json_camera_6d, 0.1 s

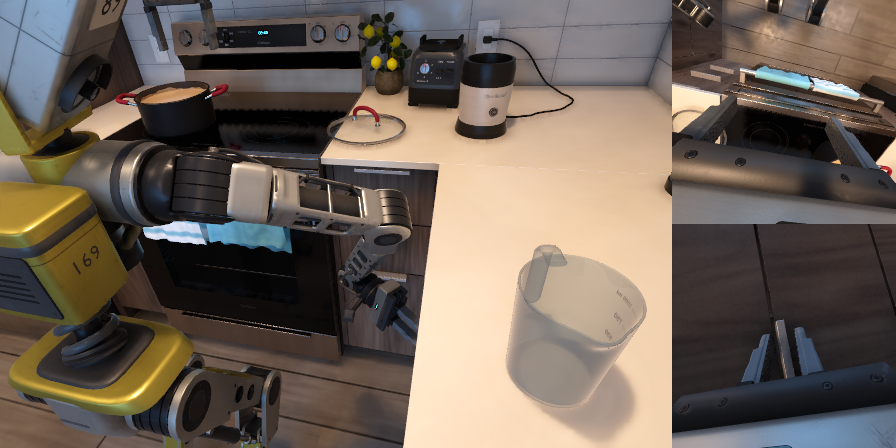R 176 235 842, 64 56 -53, -16 77 62, 28. L -308 -374 827, 8 81 57, -96 -9 25, 110. Camera 1382, -8 -82 -57
{"right": {"position": [0.176, 0.235, 0.842], "rotation": [-0.754, 0.310, -0.578, -0.157, 0.770, 0.618], "gripper": 0.028}, "left": {"position": [-0.308, -0.374, 0.827], "rotation": [-0.259, 0.573, -0.778, -0.963, -0.089, 0.255], "gripper": 0.110}}

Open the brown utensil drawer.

{"right": {"position": [0.176, 0.235, 0.843], "rotation": [-0.754, 0.311, -0.578, -0.158, 0.769, 0.619], "gripper": 0.000}, "left": {"position": [-0.308, -0.374, 0.827], "rotation": [-0.258, 0.573, -0.777, -0.963, -0.089, 0.255], "gripper": 0.110}}
